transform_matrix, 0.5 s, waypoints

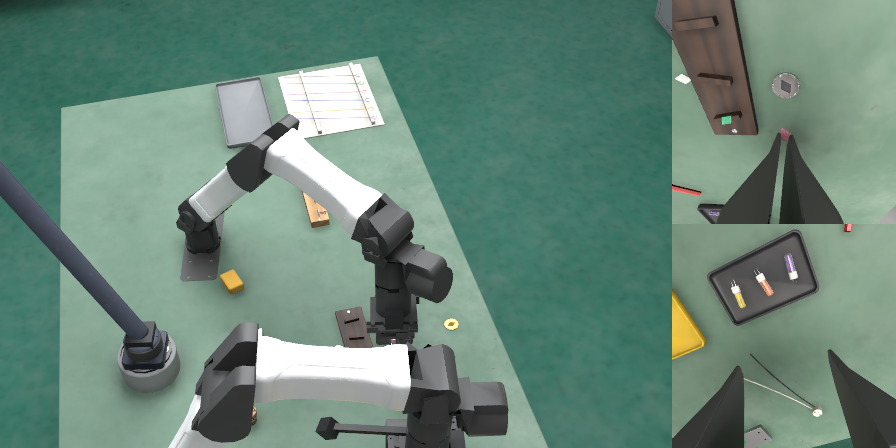R 399 -296 115, -3 -1 -100, 0 100 -1, 75. L 417 14 44, -1 -27 -96, 100 -2 0, 7. Camera 373 -936 1262, -3 71 -70, 100 -1 -5
right matrix: -0.999 0.002 -0.034 0.399 0.002 1.000 -0.012 -0.296 0.034 -0.012 -0.999 0.115; gripper: 0.075
left matrix: 0.023 1.000 -0.005 0.417 0.963 -0.023 -0.269 0.014 -0.269 0.001 -0.963 0.044; gripper: 0.007

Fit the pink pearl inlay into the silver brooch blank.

right matrix: -0.999 0.001 -0.034 0.399 0.002 1.000 -0.012 -0.296 0.034 -0.012 -0.999 0.115
left matrix: -0.178 0.982 0.062 0.421 0.926 0.188 -0.328 0.032 -0.334 -0.001 -0.943 0.033; gripper: 0.000
